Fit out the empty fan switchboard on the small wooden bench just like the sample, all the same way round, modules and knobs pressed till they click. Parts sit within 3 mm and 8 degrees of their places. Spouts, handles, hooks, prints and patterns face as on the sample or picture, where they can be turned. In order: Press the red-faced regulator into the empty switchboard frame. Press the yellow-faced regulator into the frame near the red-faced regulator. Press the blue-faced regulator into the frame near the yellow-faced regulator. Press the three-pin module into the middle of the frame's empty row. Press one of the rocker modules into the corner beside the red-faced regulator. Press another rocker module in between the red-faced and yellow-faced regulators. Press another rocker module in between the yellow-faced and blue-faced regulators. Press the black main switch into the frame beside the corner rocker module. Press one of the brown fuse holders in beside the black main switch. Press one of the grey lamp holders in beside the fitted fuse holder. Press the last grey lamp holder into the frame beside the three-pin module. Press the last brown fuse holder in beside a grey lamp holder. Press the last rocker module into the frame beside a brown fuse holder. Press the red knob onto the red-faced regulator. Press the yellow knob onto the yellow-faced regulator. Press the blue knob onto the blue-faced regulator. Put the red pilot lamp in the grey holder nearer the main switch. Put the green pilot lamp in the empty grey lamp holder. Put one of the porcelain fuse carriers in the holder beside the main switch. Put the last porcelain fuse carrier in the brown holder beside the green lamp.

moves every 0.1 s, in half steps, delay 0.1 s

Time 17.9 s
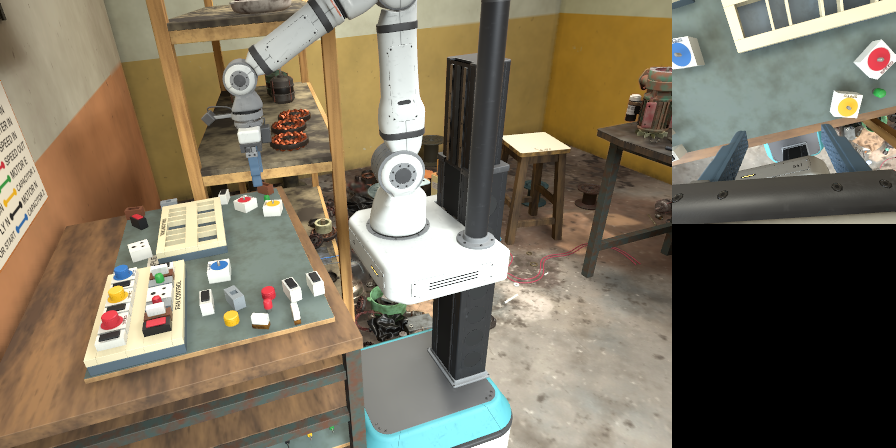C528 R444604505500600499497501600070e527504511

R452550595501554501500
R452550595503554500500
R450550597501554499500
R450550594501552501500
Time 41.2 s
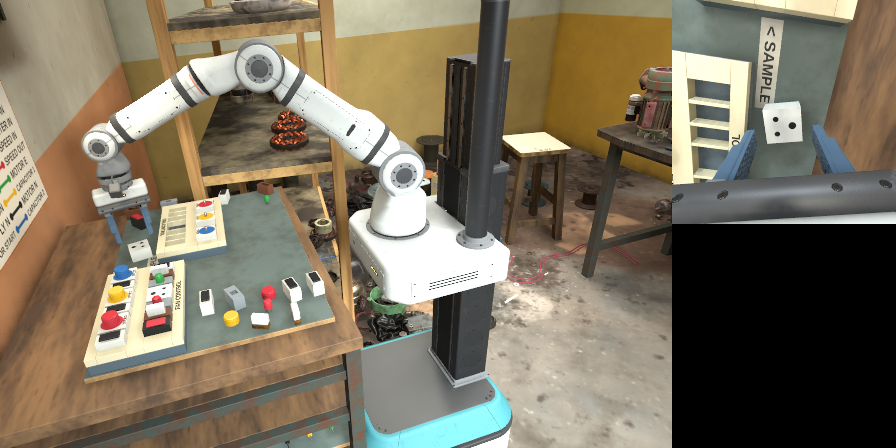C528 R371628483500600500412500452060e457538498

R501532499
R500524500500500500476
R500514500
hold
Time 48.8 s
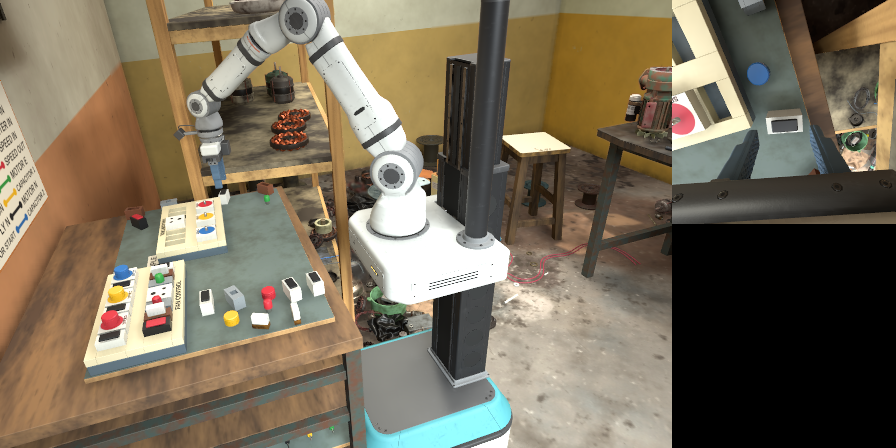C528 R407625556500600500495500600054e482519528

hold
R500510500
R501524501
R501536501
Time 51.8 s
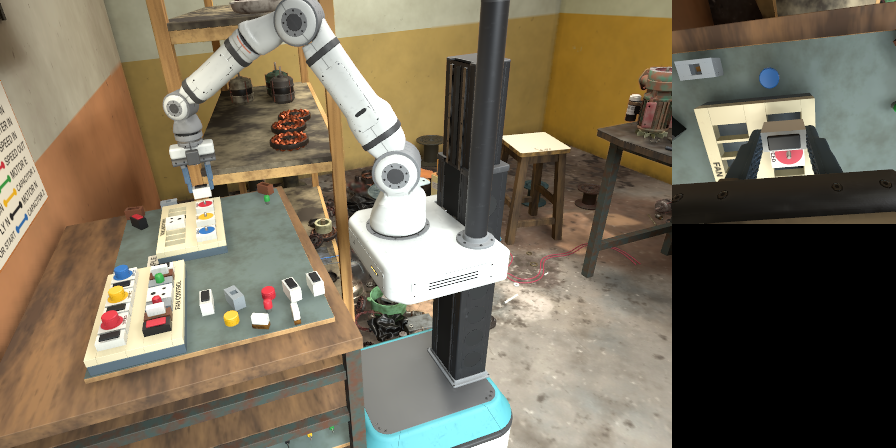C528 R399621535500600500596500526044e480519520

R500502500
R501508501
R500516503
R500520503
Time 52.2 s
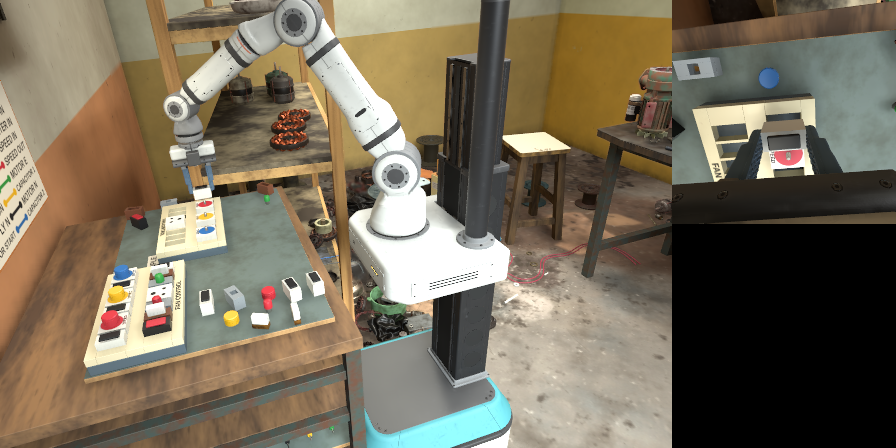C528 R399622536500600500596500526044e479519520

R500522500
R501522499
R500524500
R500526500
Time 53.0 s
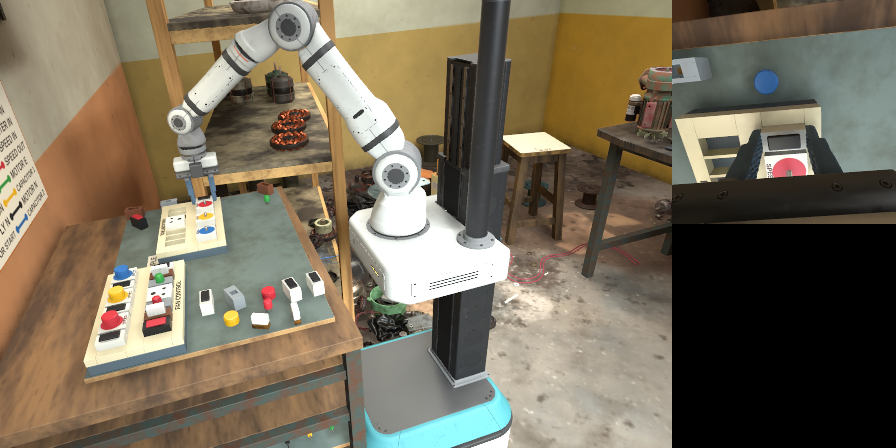C528 R399630536499600500596501527044e476521521

hold
hold
R500514500
R500504500501500499510
R500502500
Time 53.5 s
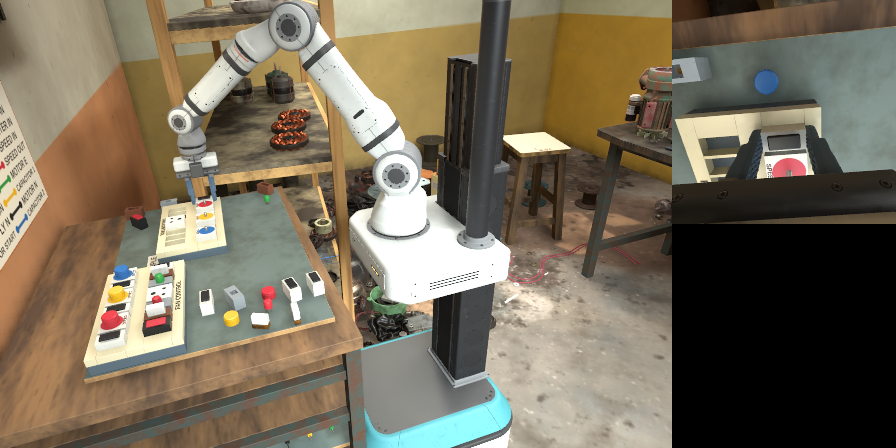C528 R399630536499600499596501526044e476521521

hold
hold
hold
hold
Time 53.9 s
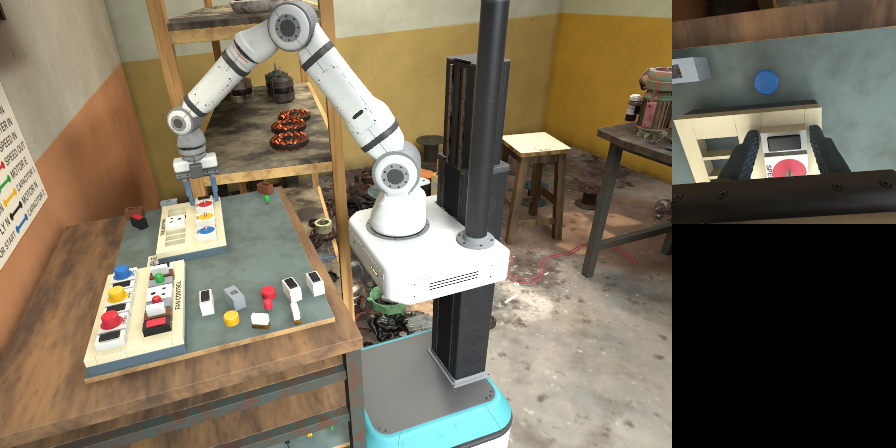C528 R399630536500600500596500527054e476521521

R500498500
hold
R500498500
R500498500
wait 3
R500482500500500500505
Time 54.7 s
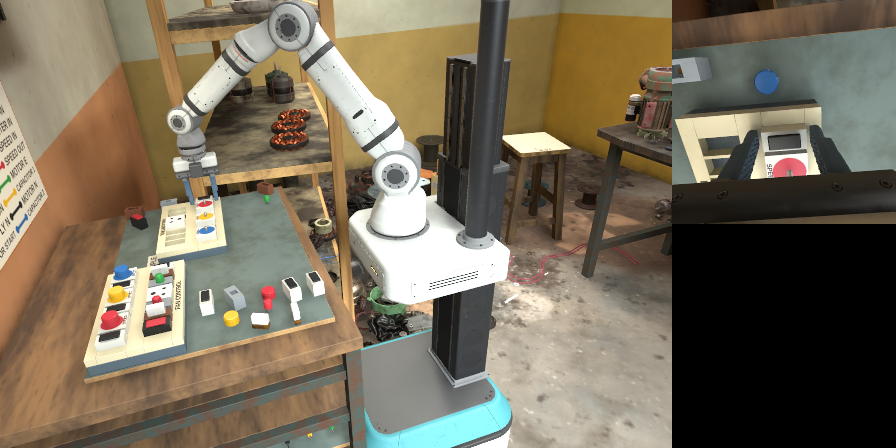C528 R399630536500600500596500527054e476521521

R501466499
R506460492500496500500
R517468480500490500500
R539480454500476500500
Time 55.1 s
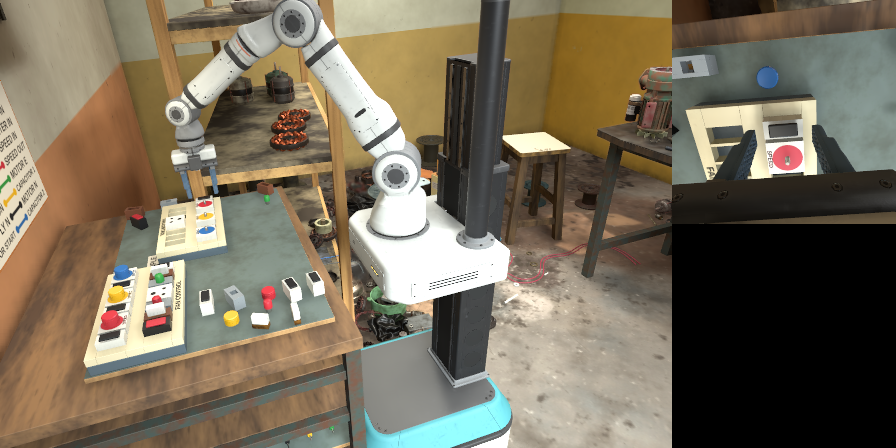C528 R400623534500600500596500530059e480518520

R560492429500464500500
R576498409500456500500
R583500398500450497500
R588500392500448497500
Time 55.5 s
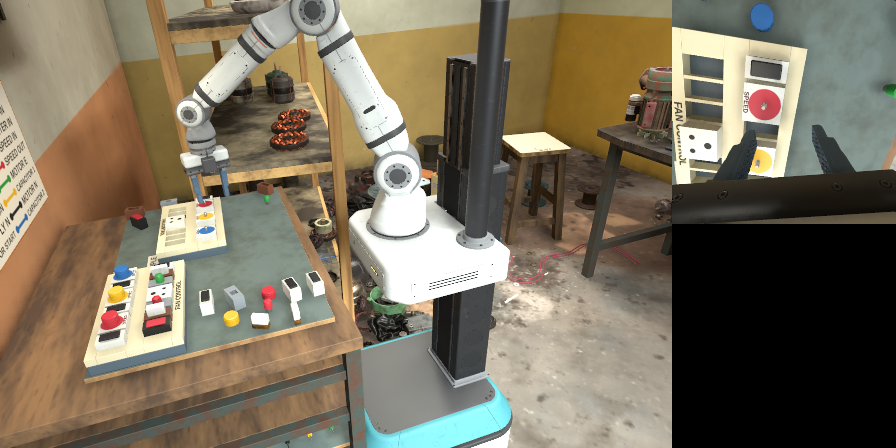C528 R415622516500600500582500557059e493512512

R588500392499446499500
R588500392499446499500
R588498392499446499500
R588500392499448499500
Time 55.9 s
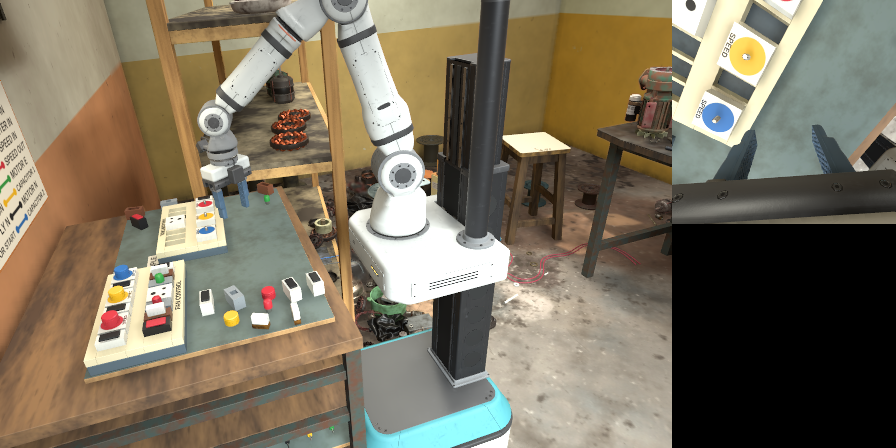C528 R433622494500600501555499583059e507507506

R587500394497448500500
R587502394499448499500
R588504392499446499500
R587506391499446499500
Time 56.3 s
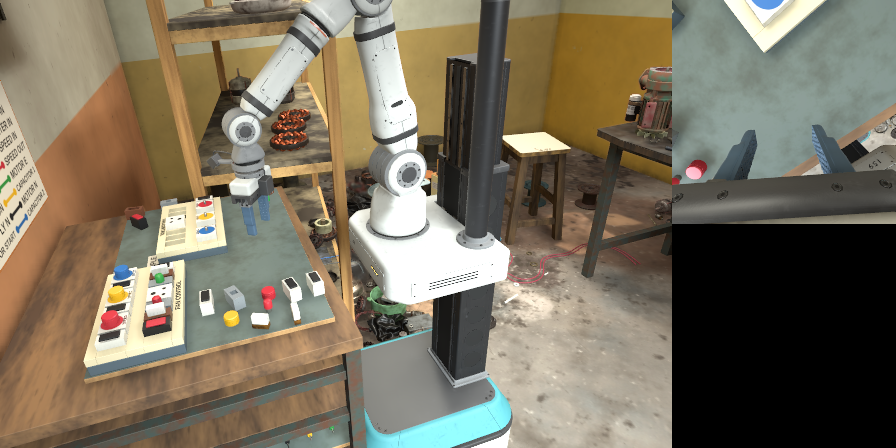C528 R452622472500600501520499598059e517505504

R586506392499448499500
R586506392499448499500
R584506393499448499500
R575508404499454499500
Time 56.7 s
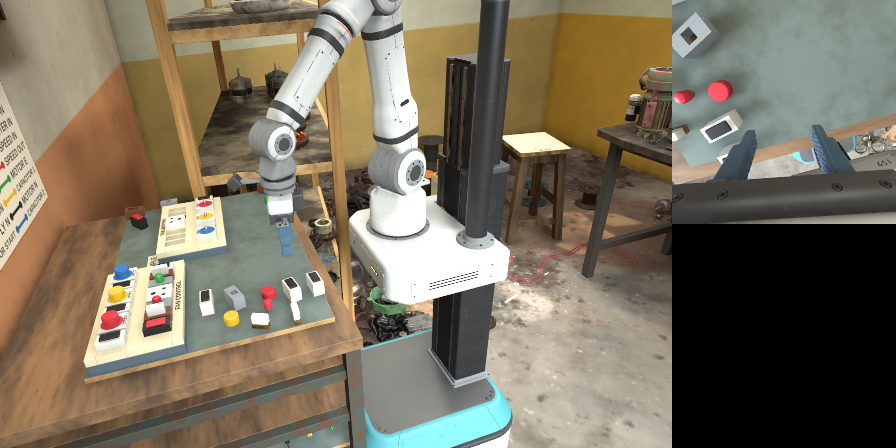C528 R470624450499600501483499599059e521505500

R560508421499462499500
R538504449499476499500
R520502474499488499500
hold
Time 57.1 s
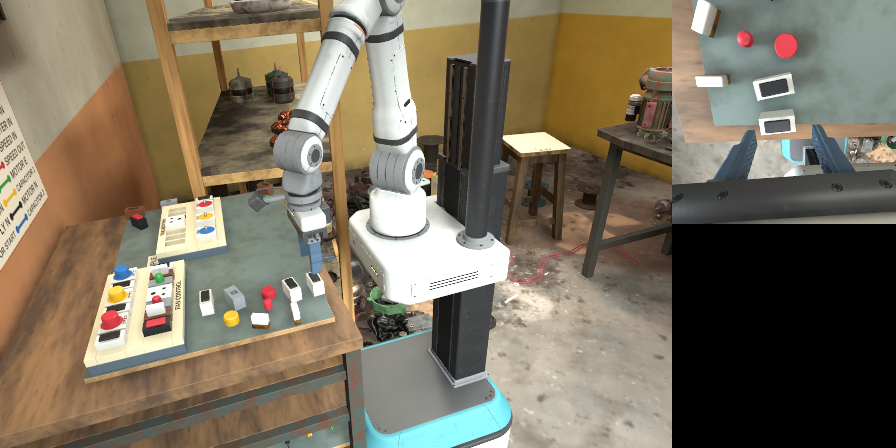C528 R479625439500600501464499593059e521506496

R502500496
hold
hold
R500512497
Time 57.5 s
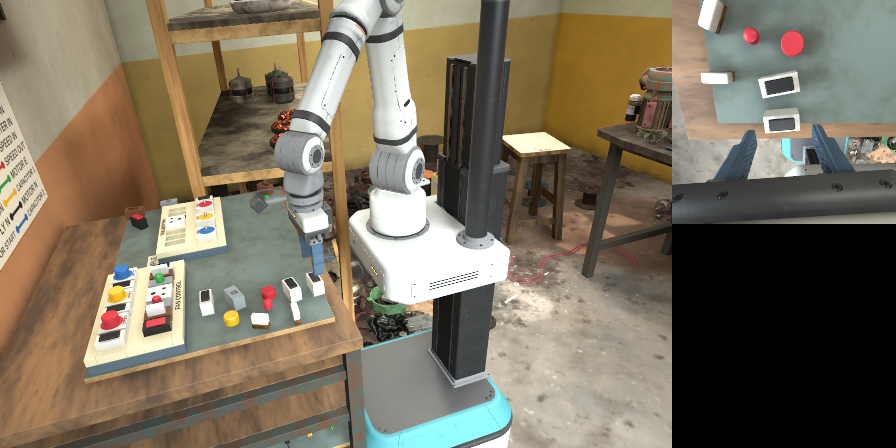C528 R480625438500600500464500593059e521506496

R500524497
R500534497
R501538499
R501534499
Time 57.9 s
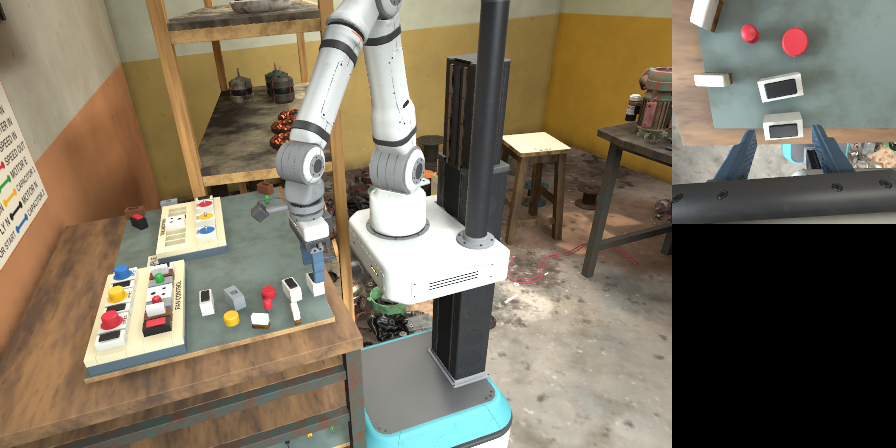C528 R480631438500600501464500593059e518507492

R500524500499500501476
R500514500
hold
hold
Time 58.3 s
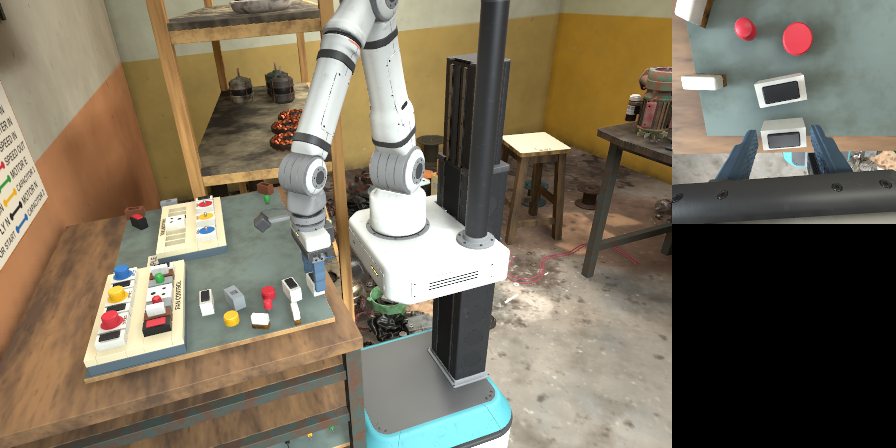C528 R480635438500600500464500593048e516508489

hold
hold
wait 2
R490484512500506500500
R476462524500516500500
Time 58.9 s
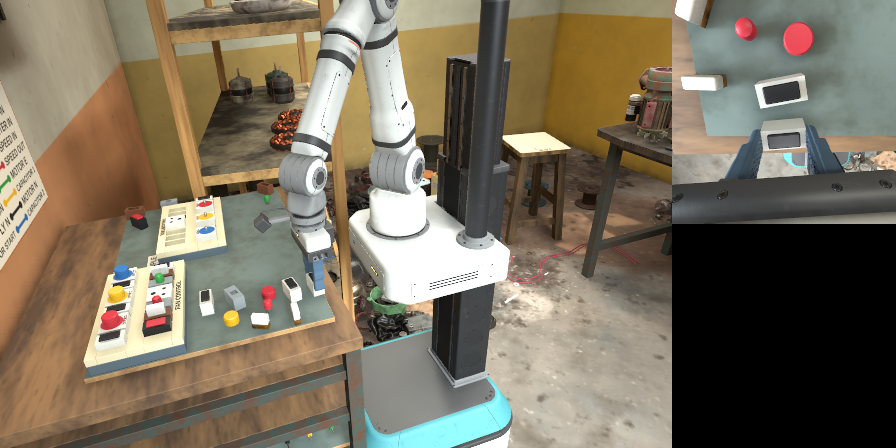C528 R480635438500600500464500593044e517507490

R454434547500530500500
R437418568500540500500
R425426582501548499500
R420448587503552500500
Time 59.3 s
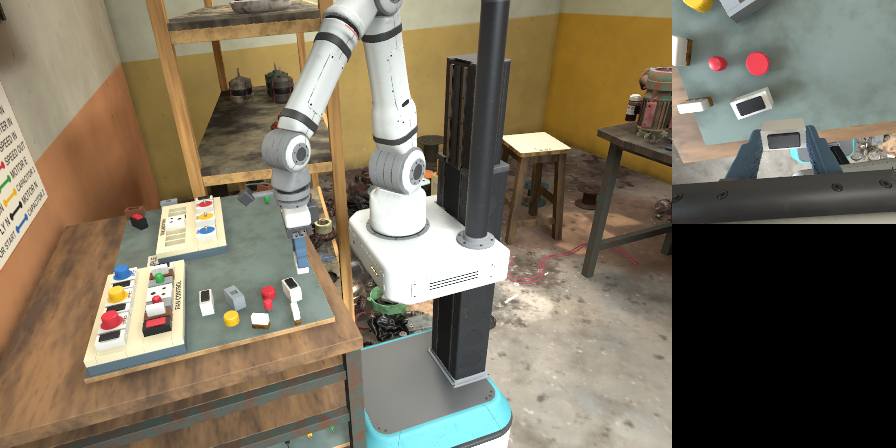C528 R469621449500600499486501599044e522505502

R415476588503556500500
R414492589501556501500
R415500591501554501500
R415500588501554501500
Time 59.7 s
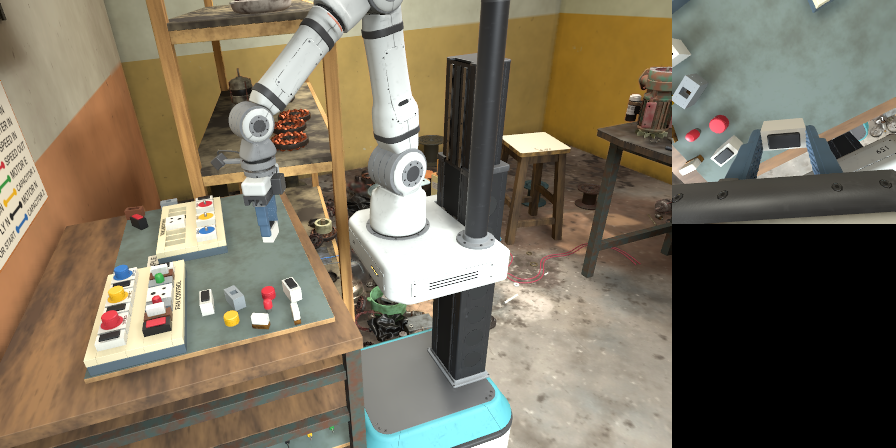C528 R452616467500600499525500597044e518505504

R415500588501554501500
R415500591501554501500
R415502591503554500500
R414502589503556500500
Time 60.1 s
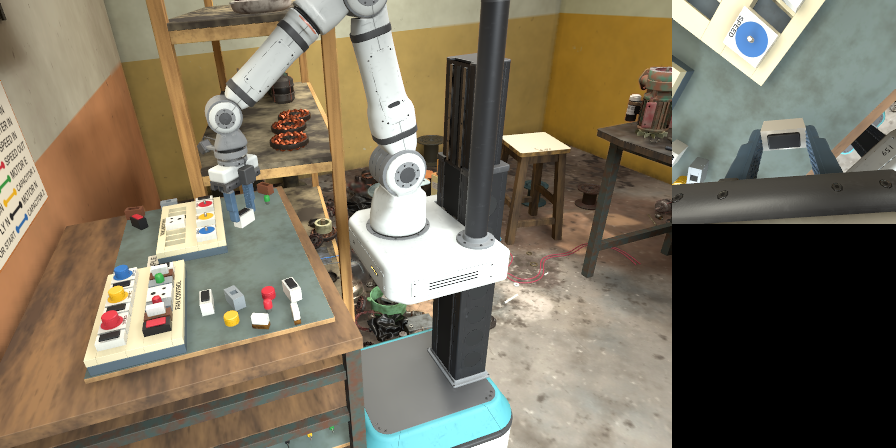C528 R434616485500600499560500580044e508507505

R414502589501556501500
R414502589501554501500
R417500587501552501500
R421502583500550500500
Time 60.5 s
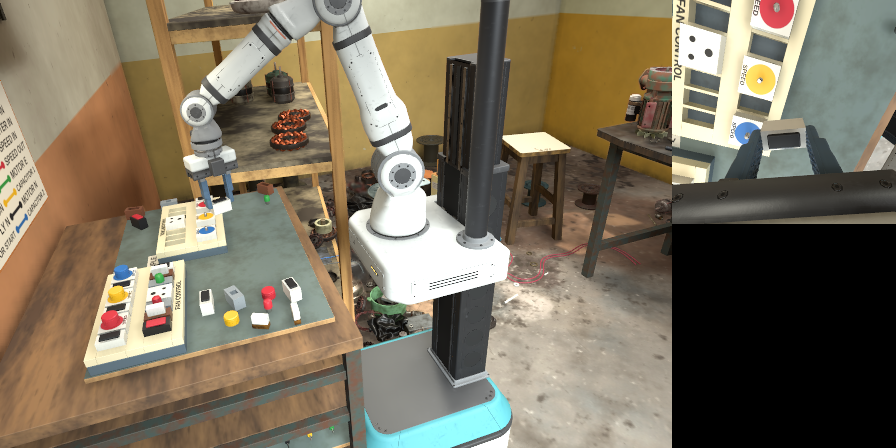C528 R416616504500600500586500552044e495511509

R436506566500540500500
R455512546501528501500
R478520523501516501500
R492524510
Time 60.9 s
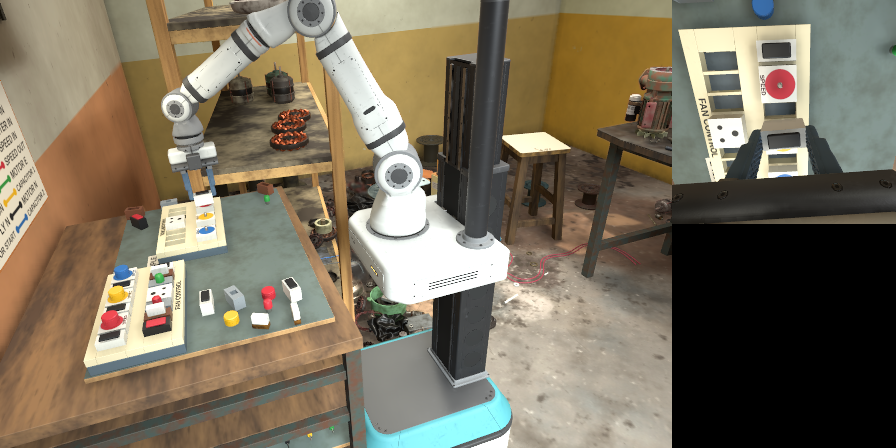C528 R404617516500600500596500528044e486515513

R499518501
hold
hold
R500500500
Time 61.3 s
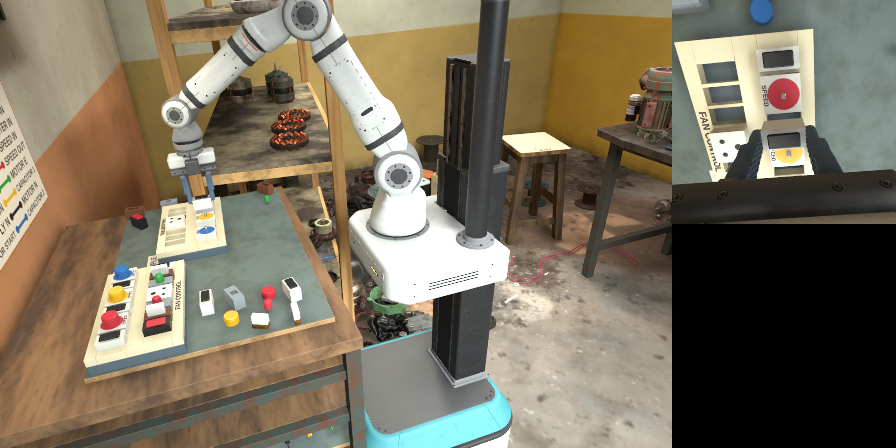C528 R404620516500600500596500527044e485516513

hold
hold
hold
R500502500
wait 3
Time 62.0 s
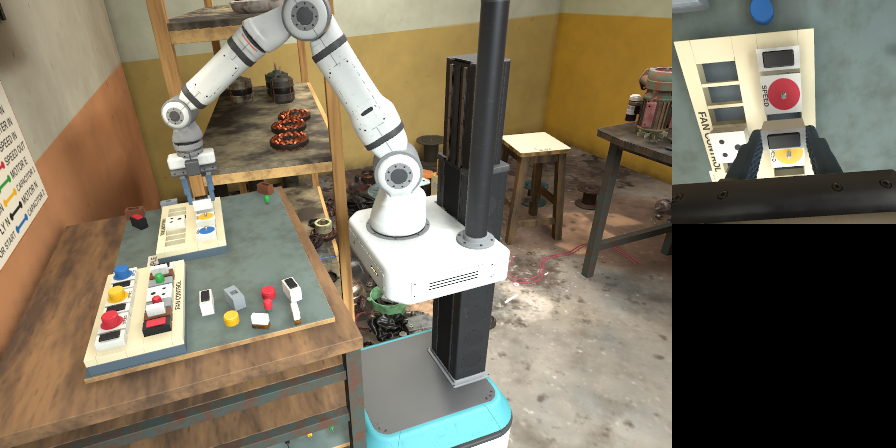C528 R404621516500600500596500527044e485516513

R503506500
R503516500
R501522501
R501522501
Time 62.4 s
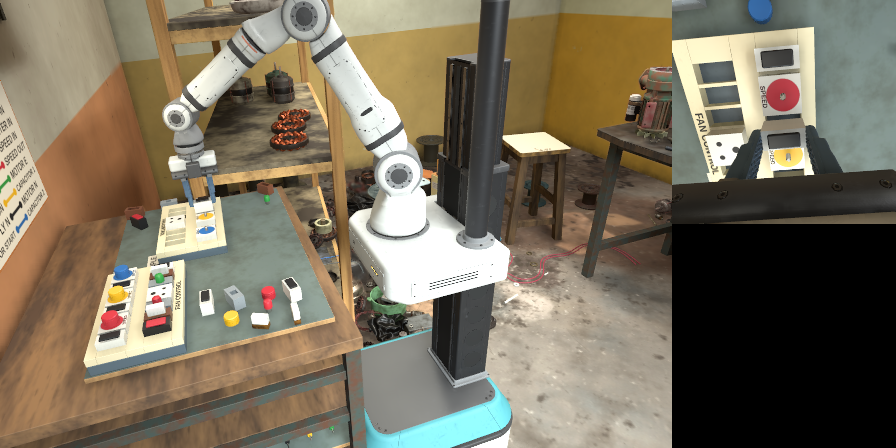C528 R404624516500600500596500527044e484516513

R500522500
R501524499
R500524500
R500526500
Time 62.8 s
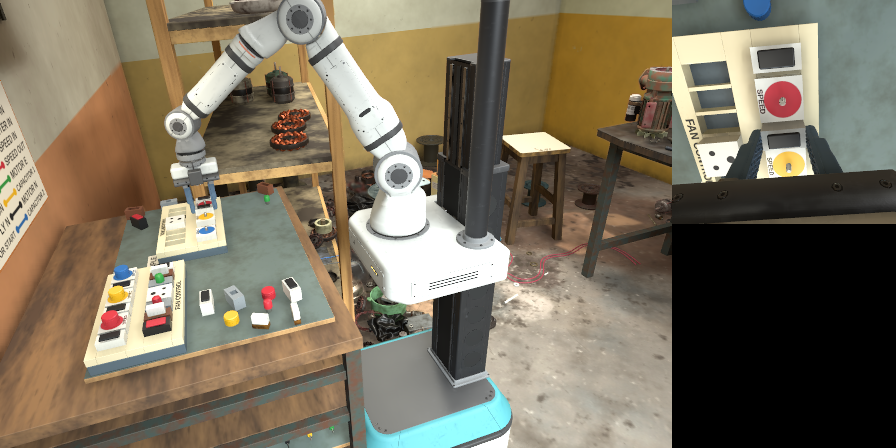C528 R404628516500600500596500527044e481517513

R500526500
R500530500
hold
R500524500
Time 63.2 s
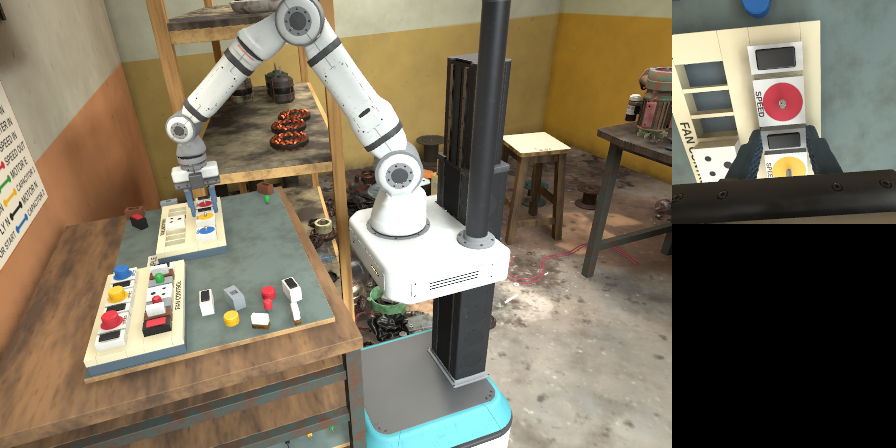C528 R404630516500600500596500527044e480518513

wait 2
R500514500
R500504500500500500510
R500502500
hold
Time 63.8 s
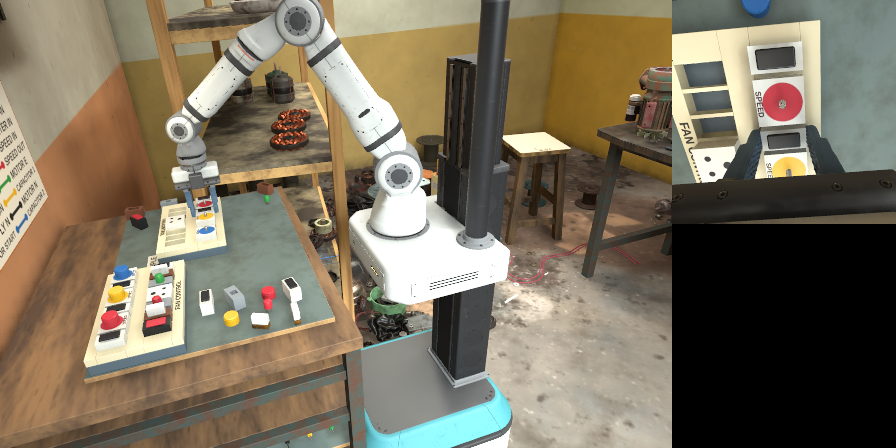C528 R404630516500600500596500527054e481518513

hold
hold
hold
R501482499500500500505
R504464496500498500500
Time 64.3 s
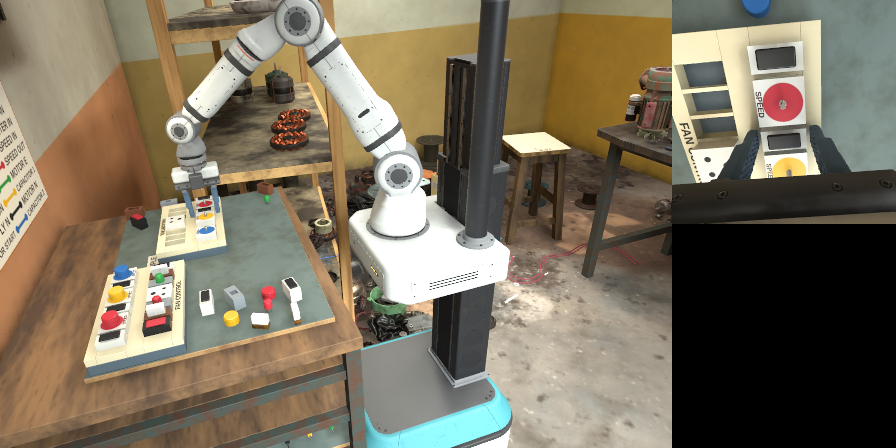C528 R404629516500600500596500527058e481518513

R515454481500488500500
R532458460500474500500
R553474430500458500500
R569490407500444500500
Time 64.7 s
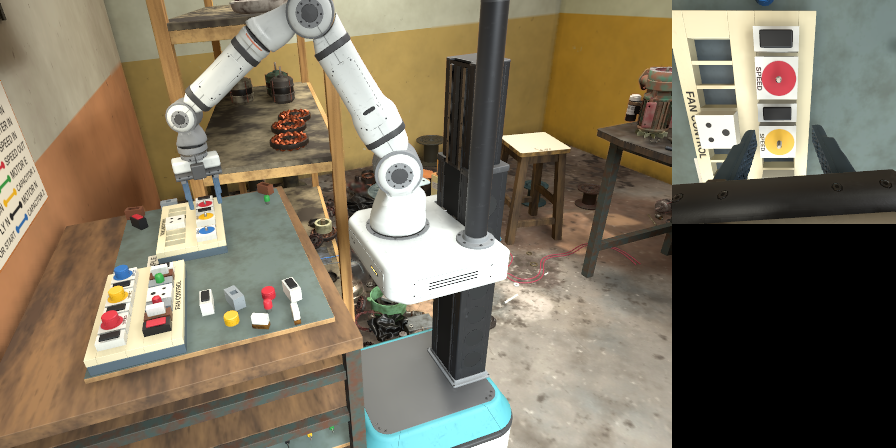C528 R410621508500600500590500543059e490513510

R581498393500434500500
R584500391499432499500
R586500389499432499500
R584500388499432499500
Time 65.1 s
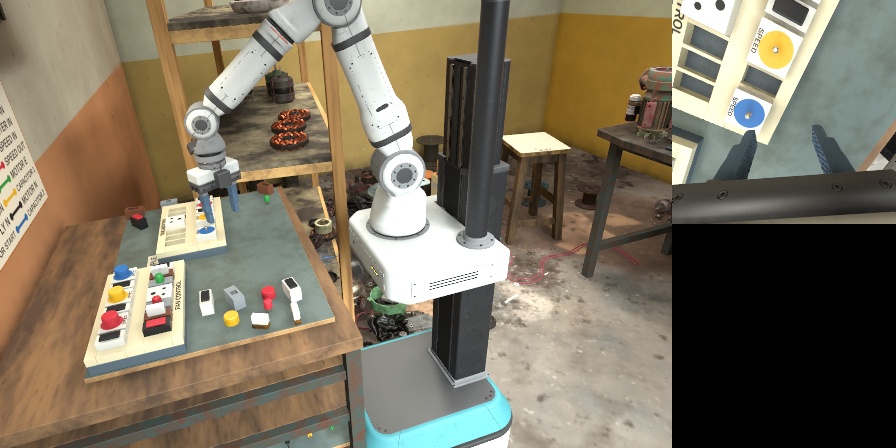C528 R428621486500600500561500580059e502509504

R584500388500432500500
R584500388499430499500
R584504388499430499500
R583508389499432499500
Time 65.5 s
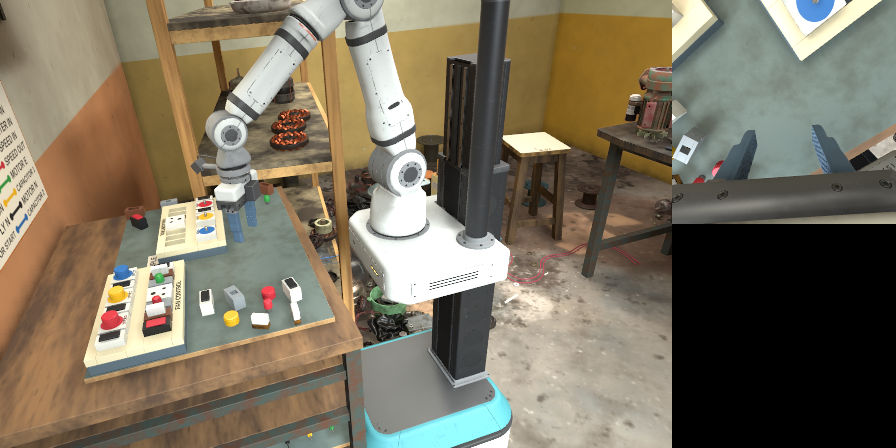C528 R446621463499600500515500599059e511507499

R584512388499432499500
R581514390499432499500
R572514401499440499500
R559514419499452499500
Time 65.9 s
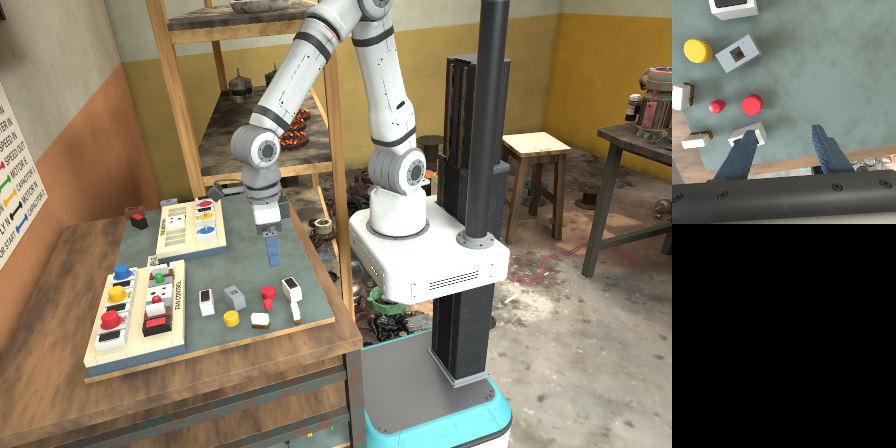C528 R463624441499600501469499595059e514507493

R536510448499470499500
R518506473499484499500
hold
hold
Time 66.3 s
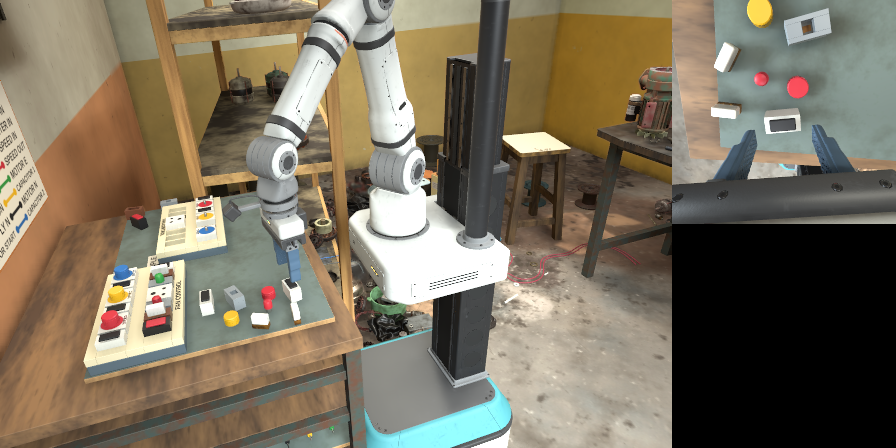C528 R468625434500600500455500589059e514508490

hold
R500512500
R500524500
R500534500
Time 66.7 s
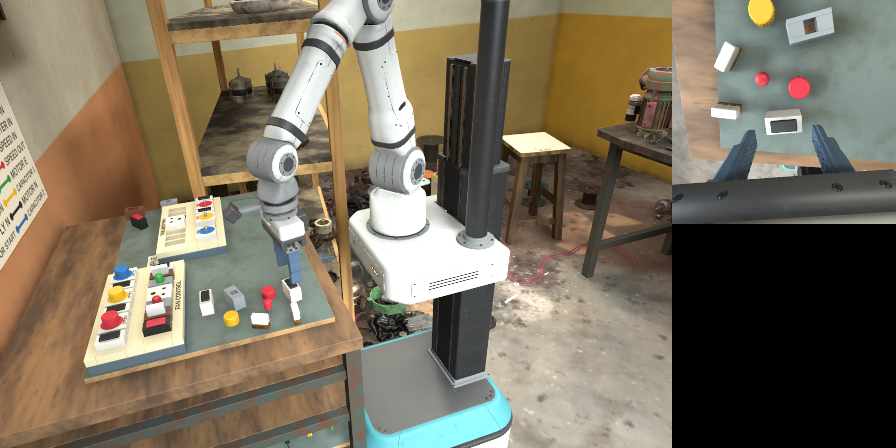C528 R468627434500600500455500589059e513508489

R500536500
R500534500
R500526500500500500476
R500514500
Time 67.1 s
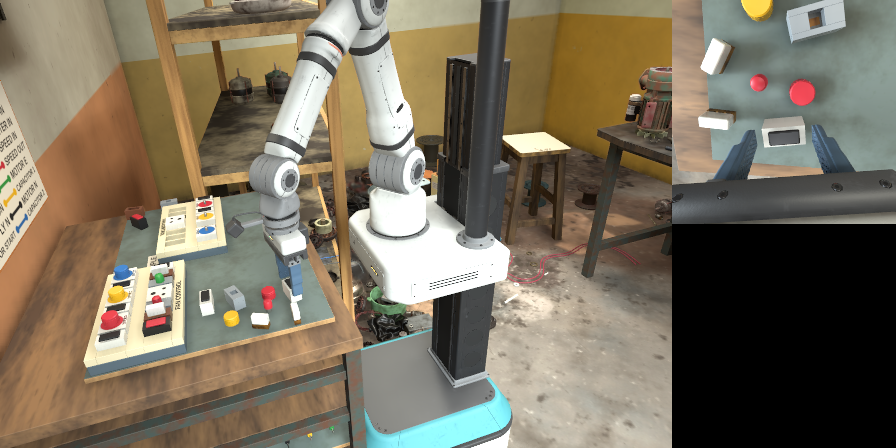C528 R468634434500600500455500589059e510510485

R500506500
hold
hold
hold
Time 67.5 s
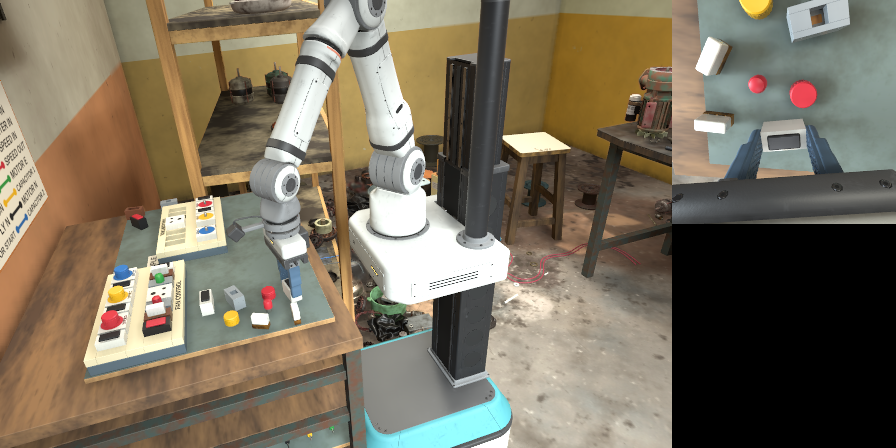C528 R468635433500600500455500589044e510510484

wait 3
R491482511500494500500
R479462525500486500500
R457434548500472500500
R440418565500458500500
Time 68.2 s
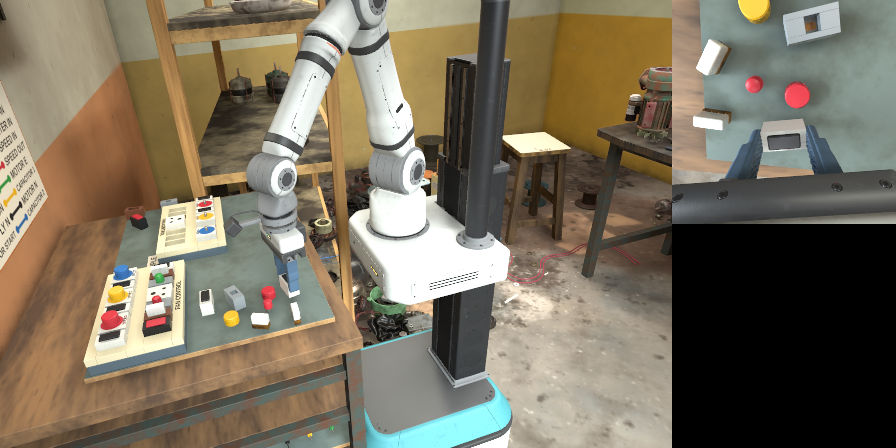C528 R465630437500600500449500586044e512508490

R427426580500450500500
R422450587500448500500
R421478588501446499500
R419492590503444500500
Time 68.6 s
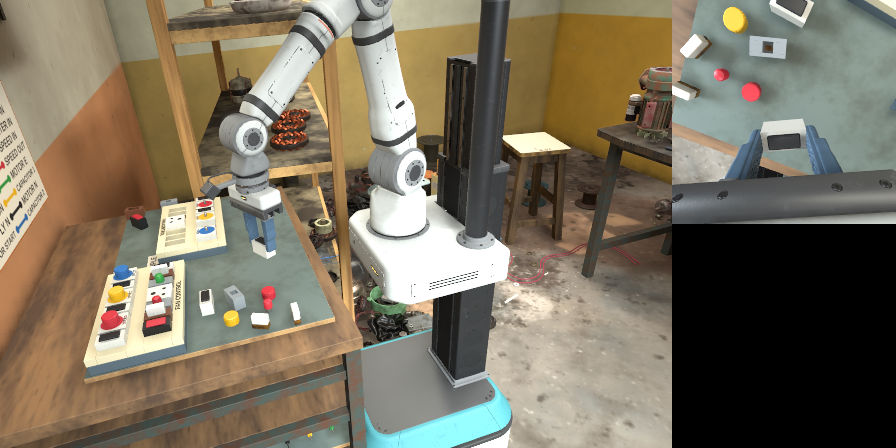C528 R450617453500600499422501563044e513507499

R419500590501444501500
R419502590500444500500
R419502590500446500500
R418502588501446501500
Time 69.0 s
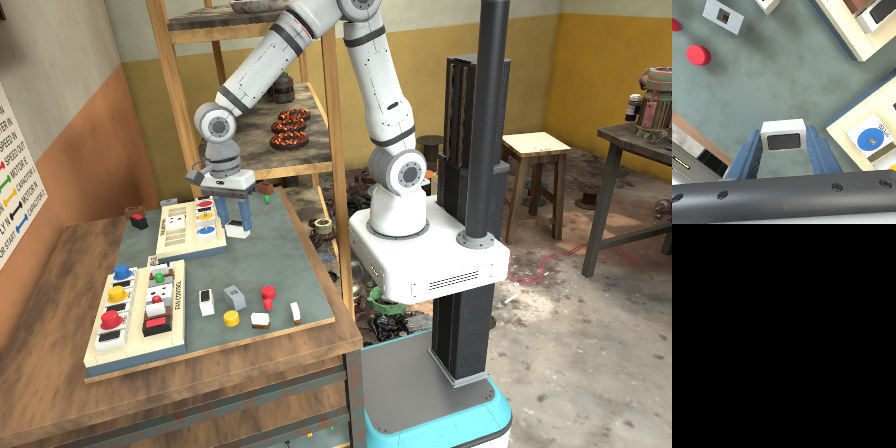C528 R433616472501600499404501527044e505508501

R420502587501444501500
R421502586501444501500
R430506577500452500500
R442512564500462500500
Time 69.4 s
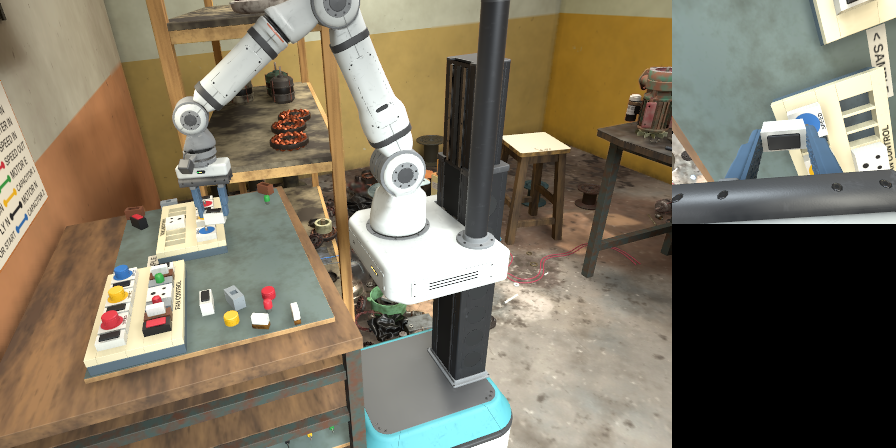C528 R416616489500600499401500489044e494511505

R464520541501476501500
R481526520501486501500
R494518505
hold
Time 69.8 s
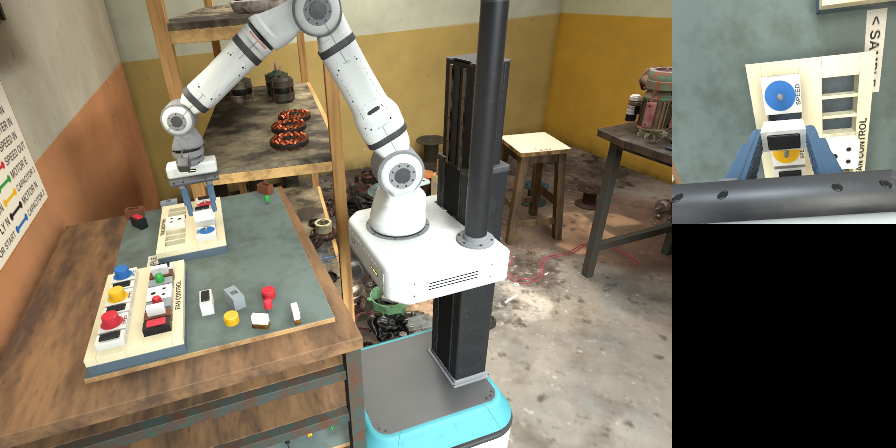C528 R410621497500600500404500473044e489514506

hold
hold
hold
R500508500
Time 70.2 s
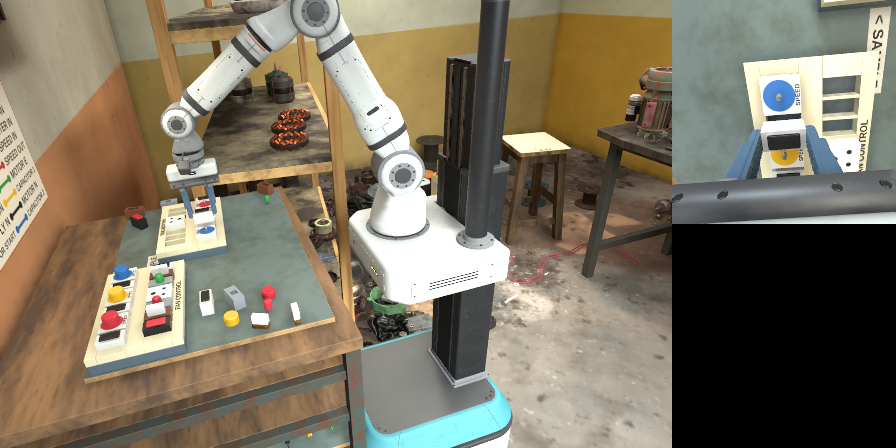C528 R410621497500600500404500473044e489514506

R501516501
R501522501
R500522500
R500522500
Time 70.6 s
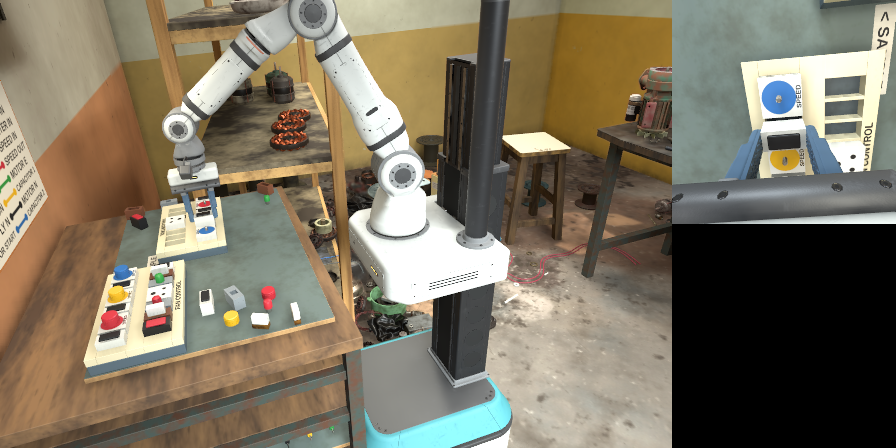C528 R410625497500600500404500473044e487515506

R500524500
R500524500
R500526500
R500528500
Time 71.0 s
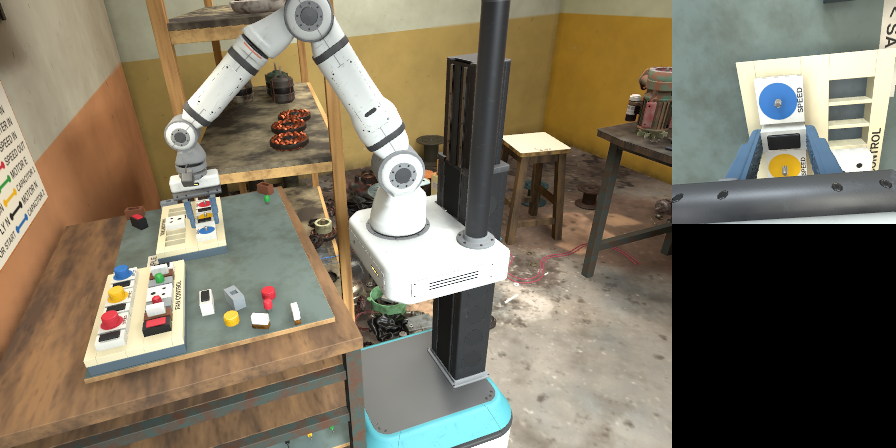C528 R410629497500600500404500473044e485516505

R500530500
R500530500
hold
hold
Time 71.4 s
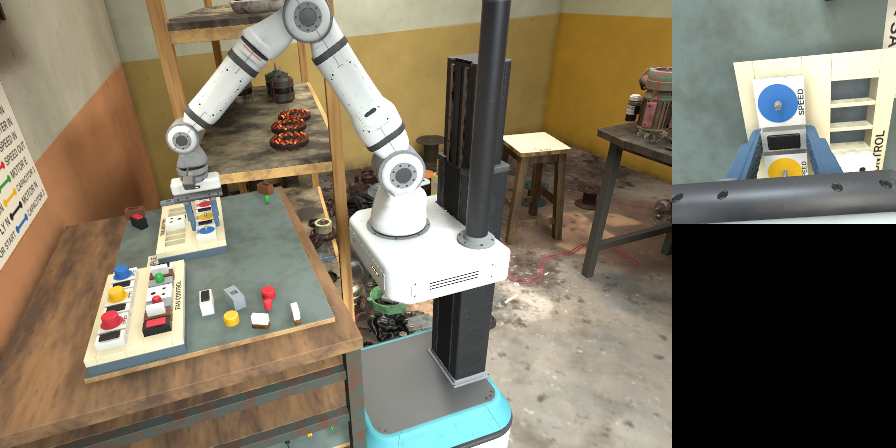C528 R410630497499600500404499473044e484516505

R500512500
R500504500500500497510
R500502500
hold
